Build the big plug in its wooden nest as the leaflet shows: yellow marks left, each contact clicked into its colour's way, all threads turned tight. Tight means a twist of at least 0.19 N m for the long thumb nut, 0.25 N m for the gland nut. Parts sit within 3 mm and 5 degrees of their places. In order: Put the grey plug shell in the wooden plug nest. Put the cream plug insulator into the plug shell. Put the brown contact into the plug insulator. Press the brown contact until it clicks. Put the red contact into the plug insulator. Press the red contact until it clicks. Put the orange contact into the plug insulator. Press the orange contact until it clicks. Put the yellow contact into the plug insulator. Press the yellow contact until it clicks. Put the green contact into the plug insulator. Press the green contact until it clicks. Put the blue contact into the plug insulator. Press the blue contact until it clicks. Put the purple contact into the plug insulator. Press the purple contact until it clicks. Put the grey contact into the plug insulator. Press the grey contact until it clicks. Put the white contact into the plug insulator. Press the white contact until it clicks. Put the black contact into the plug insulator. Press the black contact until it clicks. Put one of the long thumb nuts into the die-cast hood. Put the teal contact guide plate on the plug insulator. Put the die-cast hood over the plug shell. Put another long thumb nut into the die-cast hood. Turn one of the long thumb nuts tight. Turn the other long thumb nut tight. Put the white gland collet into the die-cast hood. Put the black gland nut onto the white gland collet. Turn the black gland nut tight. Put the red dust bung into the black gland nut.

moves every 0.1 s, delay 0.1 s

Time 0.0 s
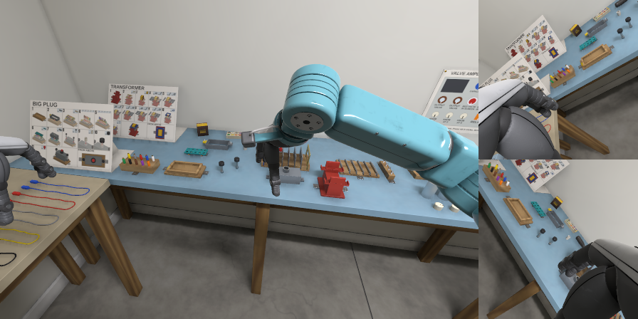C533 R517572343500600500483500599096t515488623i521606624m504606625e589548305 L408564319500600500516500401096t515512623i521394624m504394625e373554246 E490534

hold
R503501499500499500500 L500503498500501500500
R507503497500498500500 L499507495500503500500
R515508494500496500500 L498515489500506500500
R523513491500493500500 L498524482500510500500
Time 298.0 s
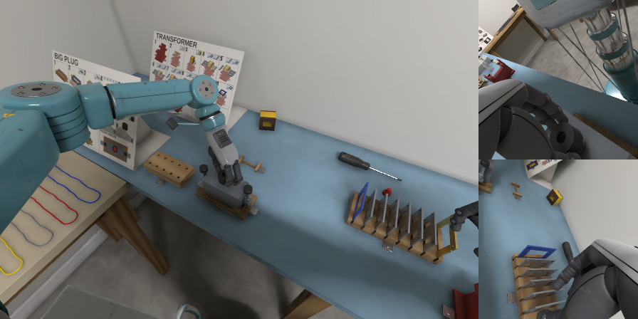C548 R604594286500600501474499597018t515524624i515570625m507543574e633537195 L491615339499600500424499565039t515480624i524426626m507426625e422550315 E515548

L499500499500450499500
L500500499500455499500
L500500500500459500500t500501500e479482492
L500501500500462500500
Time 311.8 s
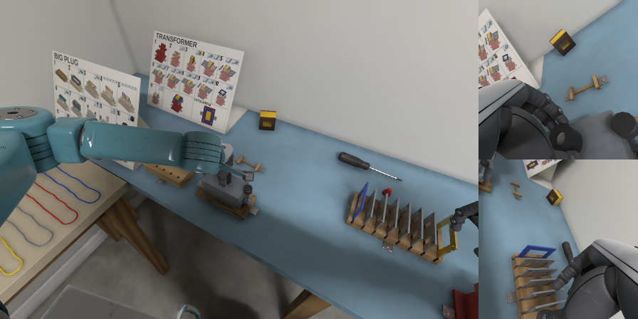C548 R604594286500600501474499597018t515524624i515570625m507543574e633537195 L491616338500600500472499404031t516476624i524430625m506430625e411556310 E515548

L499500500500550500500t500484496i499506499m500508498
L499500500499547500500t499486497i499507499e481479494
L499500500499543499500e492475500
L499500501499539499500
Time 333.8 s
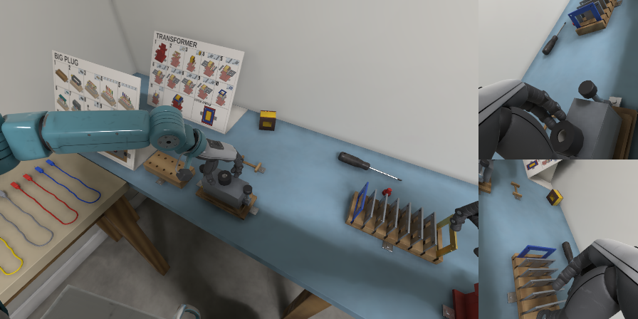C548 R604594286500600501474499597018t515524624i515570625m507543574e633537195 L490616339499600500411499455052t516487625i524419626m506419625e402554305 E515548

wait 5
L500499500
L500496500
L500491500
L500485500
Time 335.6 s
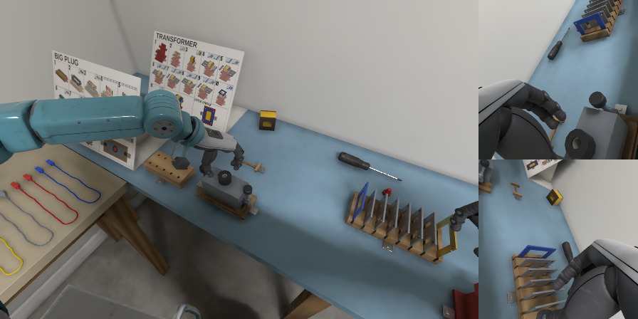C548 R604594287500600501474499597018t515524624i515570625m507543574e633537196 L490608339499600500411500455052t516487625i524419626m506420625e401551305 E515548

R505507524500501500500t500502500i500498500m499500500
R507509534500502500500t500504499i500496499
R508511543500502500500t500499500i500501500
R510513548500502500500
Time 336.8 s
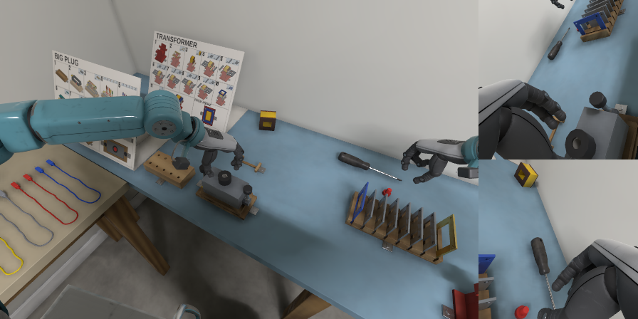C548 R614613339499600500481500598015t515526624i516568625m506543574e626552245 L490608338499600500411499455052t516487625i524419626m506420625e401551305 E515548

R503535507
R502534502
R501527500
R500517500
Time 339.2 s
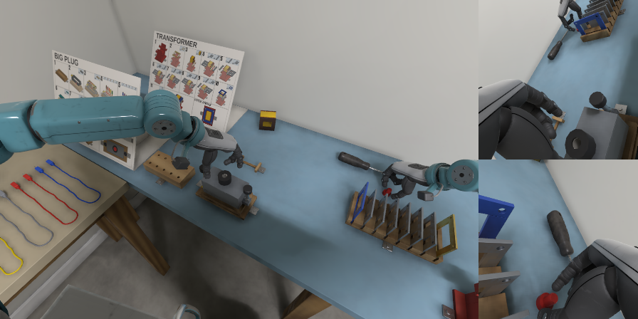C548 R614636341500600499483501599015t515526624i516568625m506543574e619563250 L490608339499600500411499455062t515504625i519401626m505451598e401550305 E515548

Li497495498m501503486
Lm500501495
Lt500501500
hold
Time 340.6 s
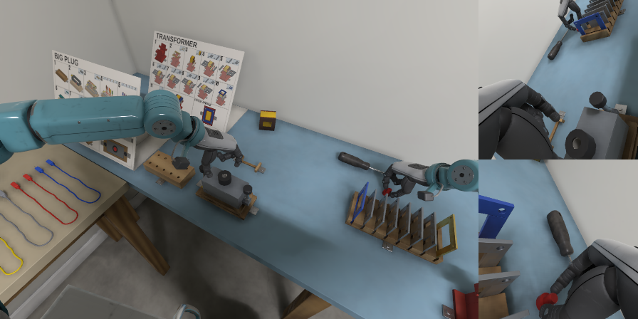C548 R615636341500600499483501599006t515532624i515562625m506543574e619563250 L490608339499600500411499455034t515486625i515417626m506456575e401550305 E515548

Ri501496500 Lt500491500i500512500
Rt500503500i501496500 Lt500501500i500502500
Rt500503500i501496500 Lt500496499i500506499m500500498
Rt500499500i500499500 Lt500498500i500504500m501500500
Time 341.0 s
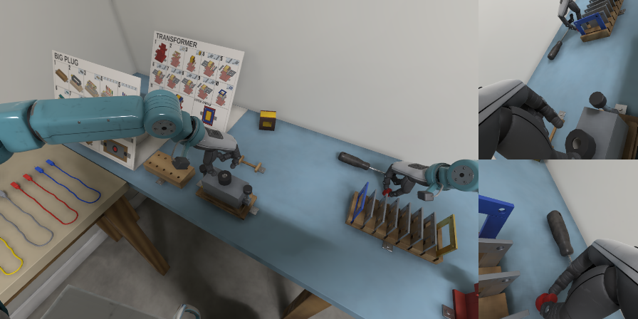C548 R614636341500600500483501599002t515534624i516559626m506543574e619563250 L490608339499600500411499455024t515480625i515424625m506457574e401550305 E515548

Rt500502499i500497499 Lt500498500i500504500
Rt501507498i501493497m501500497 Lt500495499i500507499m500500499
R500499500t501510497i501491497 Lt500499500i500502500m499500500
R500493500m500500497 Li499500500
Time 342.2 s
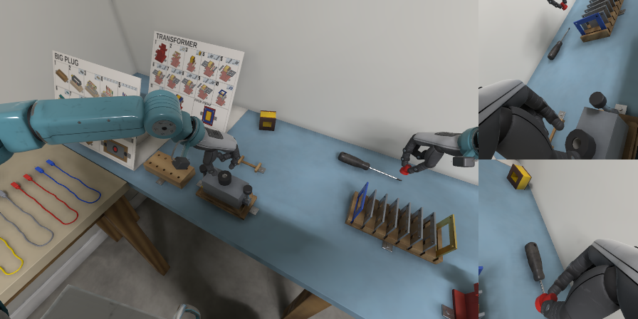C548 R610604340493600499485500599000t516535623i516557625m506544565e626548246 L490608339499600500411499455019t515477624i515429625m506457574e401550305 E515548

R461476493497510526500 L498490499498500493500
R456483492496511529500 L497481498496500486500
R453486491496511530500m500501499 L496473498494500480500
R452487491496511529500 L495466498492499476500
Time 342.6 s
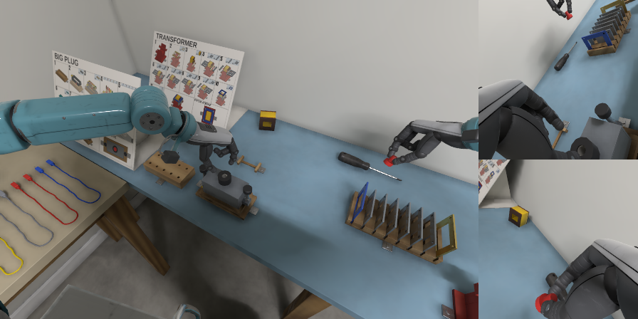C548 R590595337454589498500502600000t516535623i516557625m506544563e627550243 L490600338518598495412514455019t515477624i515429625m506457574e394550300 E515548

R452487491496511529500e503505490 L496462498491499472500
R452487491496511529500e503505491 L498463497491499471500
R452488490497511529500e502508491 L501467497491499470500
R451489490497511530500e501510492 L508474497491499470500
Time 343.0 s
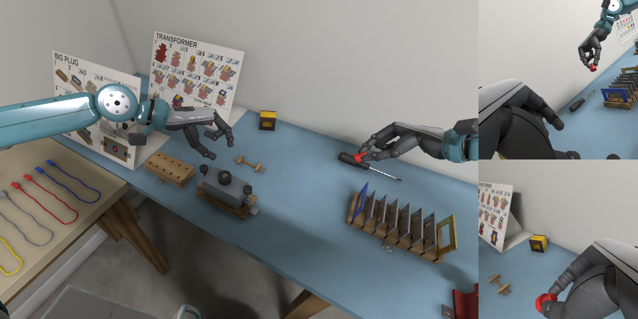C548 R568588333422562504514511598001t516535623i516557625m506545563e628552239 L491584336556581483425542450019t515477624i515429625m506457574e387552292 E515548

R452489491496511529500 L516482496492499471500
R455490492496510526500 L522491495492499473500e514548492
R457491492497509525500e495517501 L525497495492499475500e523559489
R458491491497509524500e489536498 L530501494492500474500e536569484
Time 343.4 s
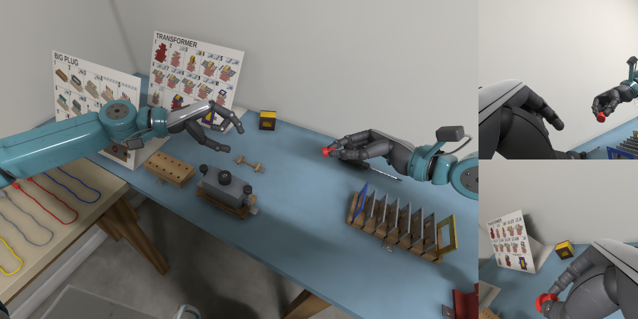C548 R548582330405528515522523595001t516535623i516557625m506545563e627557238 L500578334583550477446562443019t515477624i515429625m506457574e392570288 E515548

R458491490497509524500 L536503493492499472500e552577477
R468492493497508520500 L536504493492498473500e562572470
R480495497498506513500 L532505494493499476500e564558469
R490497499499503507500 L525503495495499482500e554538474
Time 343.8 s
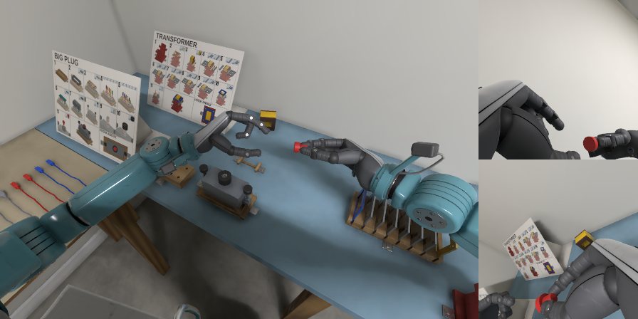C548 R534578327403502525524533591001t516535623i516557625m506545563e619577236 L515577331596512474473571435019t515477624i515429625m506457574e416599277 E515548

R496500499 L517502496496499488500e538522482
L509501498498500493500
hold
L501500500
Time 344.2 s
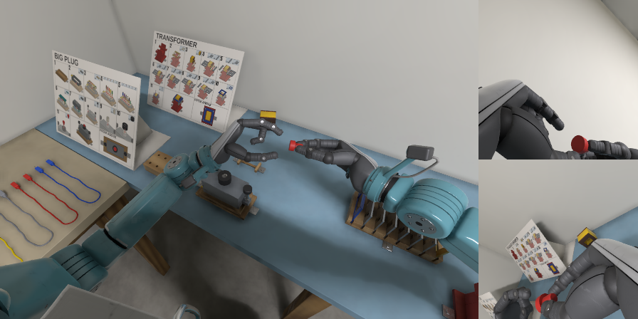C548 R533577327403500526524534591001t516535623i516557625m506545563e618579236 L519578330597500474482571432019t515477624i515429625m506457574e426605272 E515548

hold
R500500500
hold
L501500500
L504499498
L508499497500500501500
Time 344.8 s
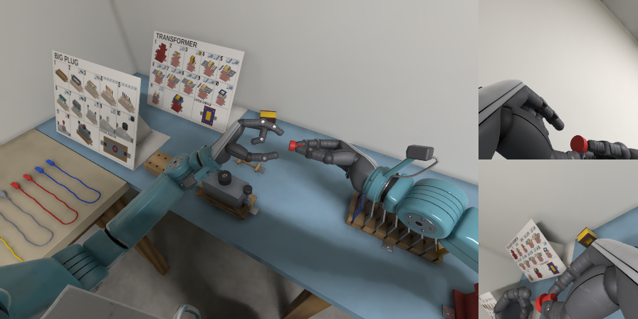C548 R533577327403500526524534591001t516535623i516557625m506545563e618579236 L520577330597500474482571432019t515477624i515429625m506457574e427605272 E515548

L511499496
L512499496
L511500496500499500500
L508501497
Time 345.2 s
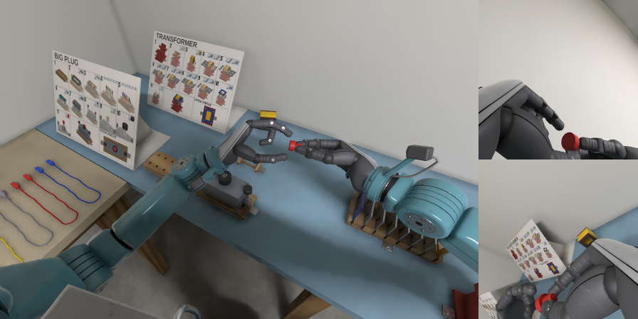C548 R533577327403500526524534591001t516535623i516557625m506545563e618579236 L525577328597501475482571432019t515477624i515429625m506457574e429606272 E515548

L504501498
L501500500
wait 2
L500500500t500497500i500503500
Lt500495500i500504500
Li500504500
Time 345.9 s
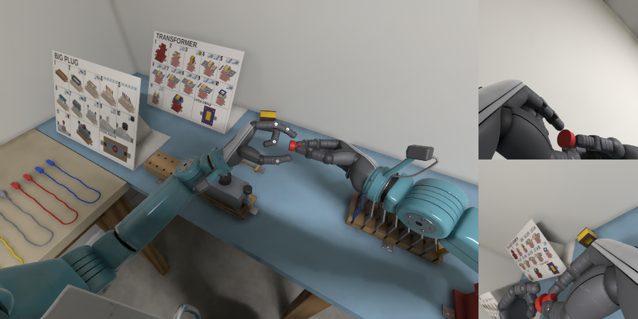C548 R533577327403500526524534591001t516535623i516557625m506545563e618579236 L526577328597501475482571432017t515476624i515430625m506457574e430606272 E515548

Lt500496500i500505500
Lt500496500i500505500
Li500505500
Lt500496500i499500500
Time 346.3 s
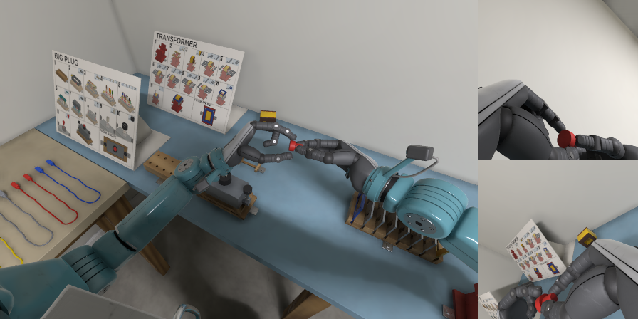C548 R533577327403500526524534591001t516535623i516557625m506545563e618579236 L526577328597501475482571432010t516471624i515435626m506457574e430606272 E515548

Lt500496500i500499500
Lt500498499i501504499
Lt500496499i501510498m500500498
Lt500492497i501514496m500500497
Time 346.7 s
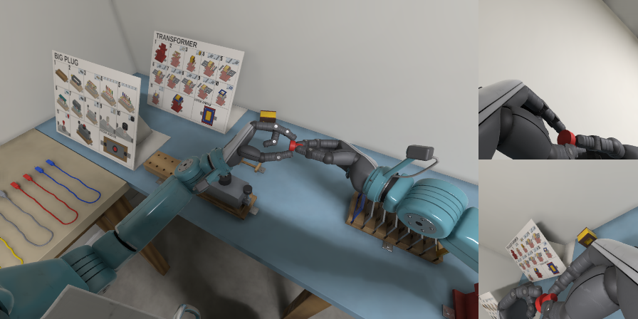C548 R533577327403500526524534591001t515535623i516557625m506545563e618579236 L526577328597501475482571432008t516469624i516435626m506457574e430606272 E515548

Li501512497m500500497
Lt501490497m500500497
Lm500500497
Lm500500497
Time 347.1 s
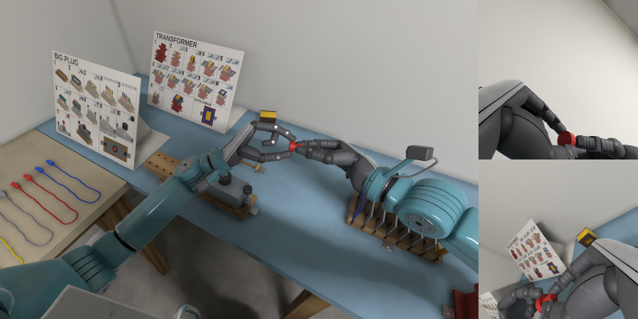C548 R533577327403500526524534591001t515535623i516557625m506545563e618579236 L526577328597501475482571432007t515469624i515438626m506456570e430606272 E515548

Lm500500497
hold
Lm500500497
Re494510497
Re488519494 Lm500500497
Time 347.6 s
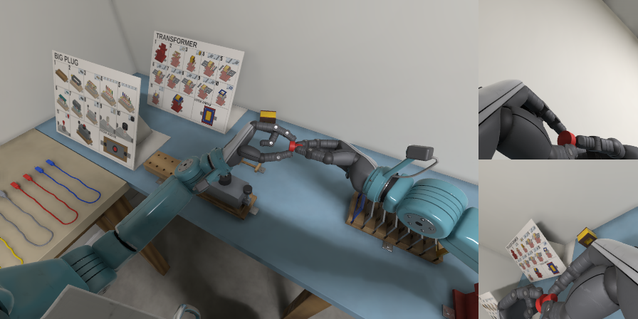C548 R533577327403500526524534591001t515535623i516557625m506545563e617580235 L526577328597501475482571432007t515469624i515437626m506456566e430606272 E515548

Re484523492
Re481524492
Re477525493 Lm500499498
Rt501505499i501494498e479522494
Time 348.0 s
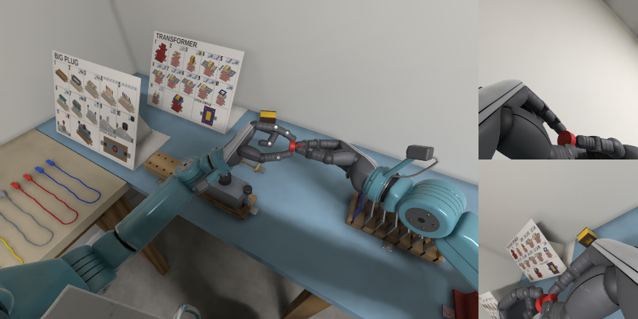C548 R533577327403500525524534591001t515535623i516557625m506545563e609591232 L526577328597501475482571432007t515469624i515437626m507456564e430606272 E515548

Rt500501500i500499500
Rt500499500i500501500
Rt500499500i500502500
Rt500498500i500502500
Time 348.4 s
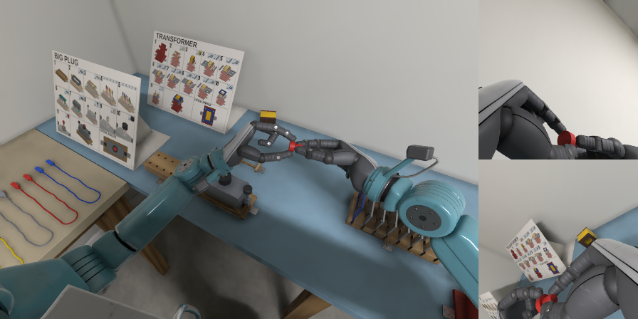C548 R533577327403500526524534591003t515533624i516558625m506545563e606593231 L526577328597501475482571432007t515469624i515437626m507455563e430606272 E515548

Rt500498500i499503500
Rt500492500i499509500m500500502
Rt500487500i499514500m500500504
Rm500497506
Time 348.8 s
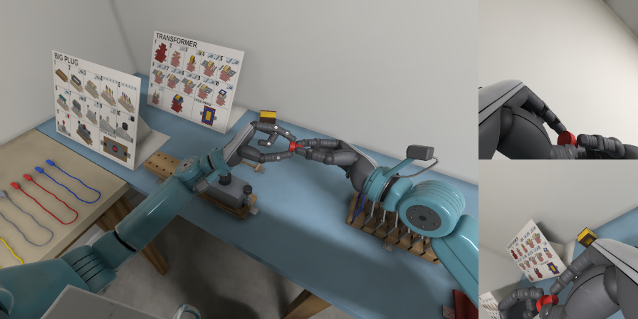C548 R533577327403500526524534591018t515524624i515569625m506544566e606593231 L526577328597501475482571432007t515469624i515438626m507455562e430606272 E515548

Rm500499507
Ri500503500m500500506
Rm500501505
hold
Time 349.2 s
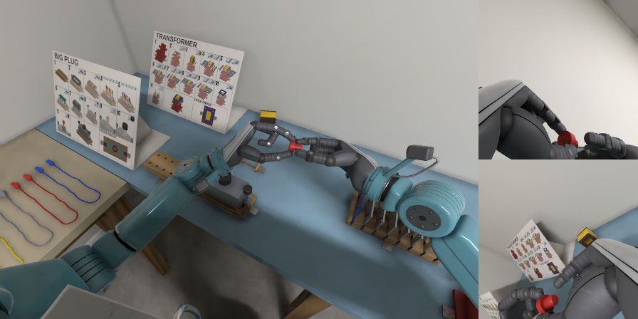C548 R533577327403500526524534591024t515520624i515574625m507543572e606593231 L526577328597501475482571432007t515469624i515438626m507455562e430606272 E515548

hold
R502500500
R507500498
R515500496
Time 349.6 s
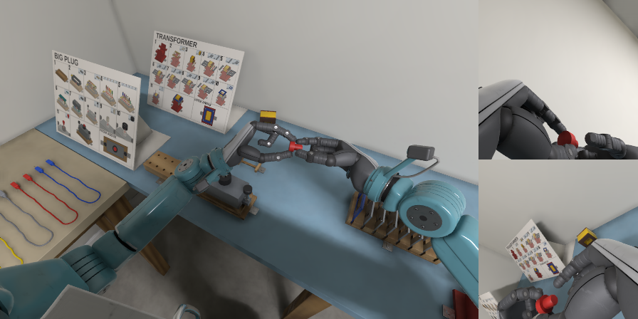C548 R534577326403500526524534591025t515519624i515574625m507543574e607593230 L526577328597501475482571432007t515469624i515438626m507455562e430606272 E515548

R527500493
R536501489501499498500 L499500500500500501500
R541503486501497493500 L497501501501501504500
R541504484502494487500 L493502502504502509500
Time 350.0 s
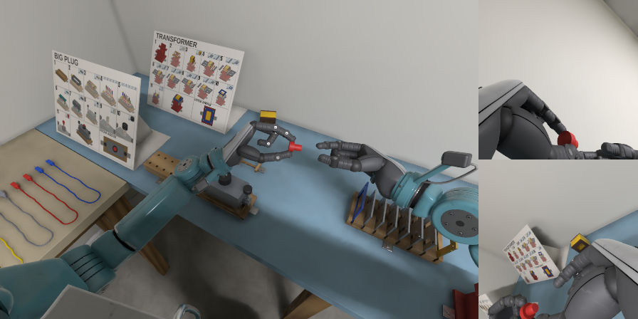C548 R548578322403504524524532592025t515519624i515574625m507543574e618583223 L525578328597503475480571432007t515469624i515438626m507455562e428605273 E515548

R538504482504491479500 L487504504507502516500
R534505481505489474500 L482506505509503521500
R532505481505487471500 L478507506511504526500e453456534
R532506480505487471500 L477508507511504529500e455447535
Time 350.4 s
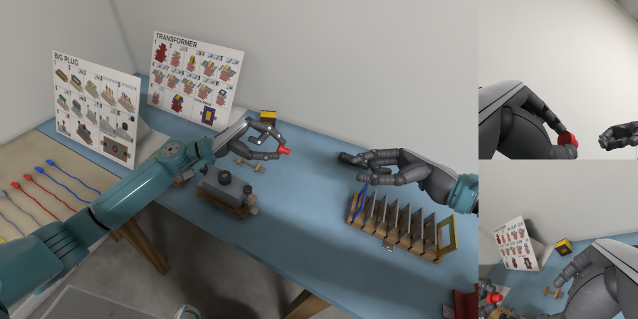C548 R564582313408537511519518597025t515519624i515574625m507543574e628569216 L518581330590535473456569443007t515469624i515438626m507455562e412593284 E515548

R532507480505487471500 L476509508512504530500e463445531
R531508479505487471500 L477509507512505529500e473448526
R531508479505488471500 L478509506512505529500e481452521
R531508479505488472500 L478510506512504530500e489459517
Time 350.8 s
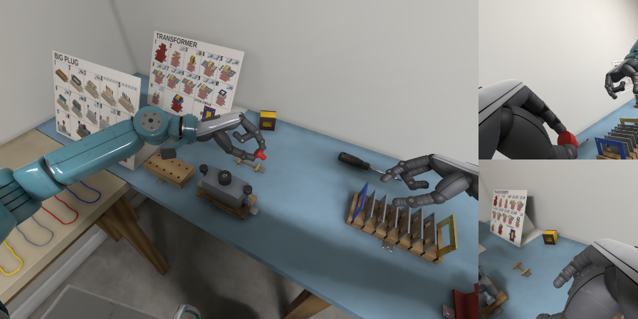C548 R578586304431572500506505600025t515519624i515574625m507543574e632557210 L507587333564573478426552458007t515469624i515438626m507455562e400571295 E515548

R530508479505488472500 L478510506512504530500
R530509479505487471500 L479511506512504530500
R530509479504487471500 L481512505512504530500
R528509479504488473500 L483513504511504528500
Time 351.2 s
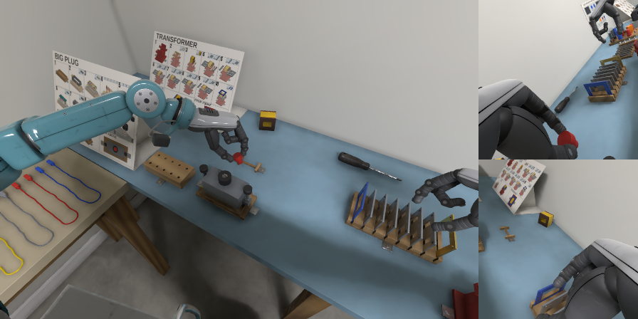C548 R593591295467594497488499599025t515519624i515574625m507543574e634546204 L497593336525596491407521469007t515469624i515438626m507455562e399559301 E515548

R525508480504490476500 L487514504509504523500
R520507484504492480500 L490517503507503516500
R513505490502494486500 L493522502504501508500
R507503494501496492500 L495524501
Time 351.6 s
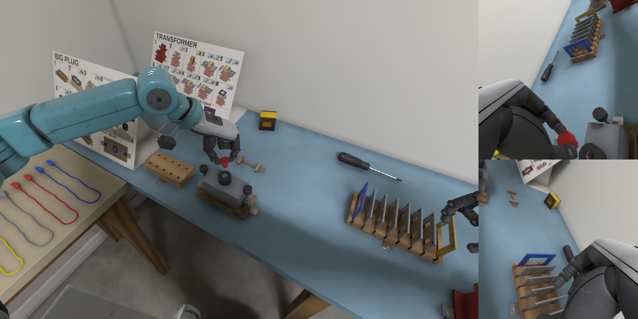C548 R603594288497600500475499597025t515519624i515574625m507543574e633534198 L491601338500600500403500474007t515469624i515438626m507455562e402558304 E515548

L497521500t500491498
R501500499 L499514500
L500506500
hold
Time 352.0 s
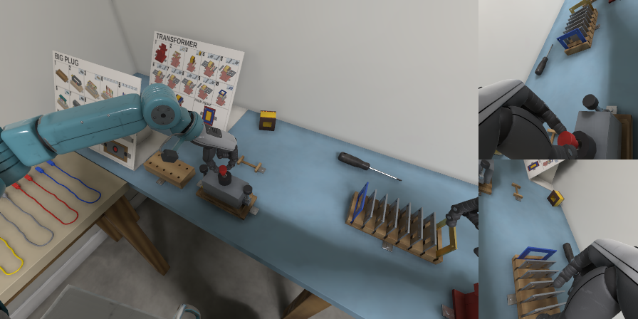C548 R604594287499600500473500596025t515519624i515574625m507543574e633532197 L490607338500600500403500474008t515470624i515438625m507455562e402560303 E515548

hold
L501500500
L502501500499500501500
L503503501498500502500
L503504502498500502500
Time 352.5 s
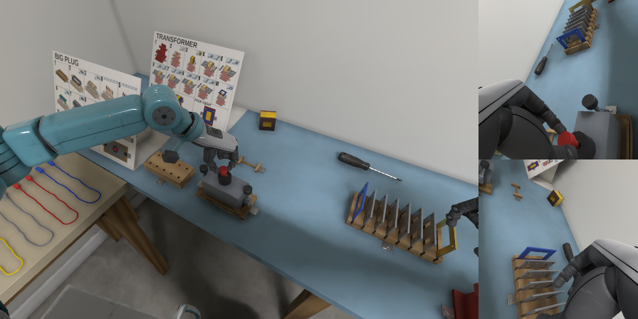C548 R604594288499600500474500596025t515519624i515574625m507543574e633532197 L491607338499600500403499474008t515470624i515438625m507455562e403560304 E515548

L502504501499500502500
L501504500
L500505500
L500506500
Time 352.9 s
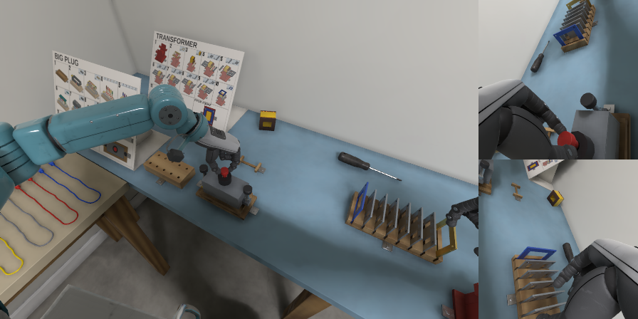C548 R604594288499600500474500596025t515519624i515574625m507543574e633532197 L491609338497600498404497474008t515470624i515438625m507455562e404561304 E515548

L500506500
L500500500
hold
hold
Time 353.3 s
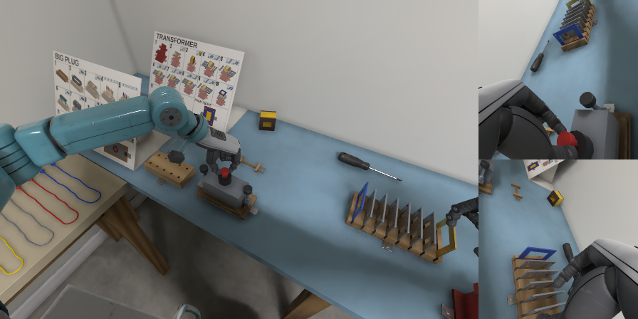C548 R604594288499600500474500596025t515519624i515574625m507543574e633532197 L491609338497600498403497474008t515470624i515438625m507455562e405561304 E515548

hold
hold
hold
L500497500t502489497
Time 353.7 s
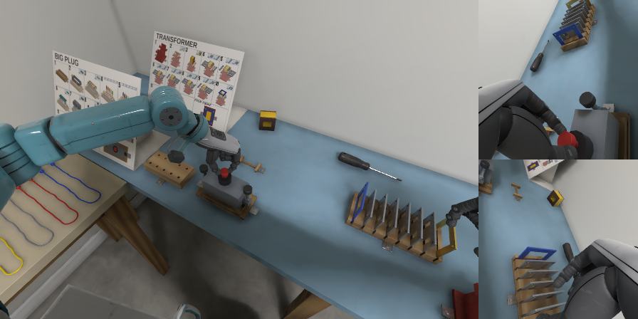C548 R604594288499600500474500596025t515519624i515574625m507543574e633532197 L491610338497600498404497474008t515470624i515438625m507455562e405561304 E515548

L500494500
L500493500501500500500
L500494500
hold
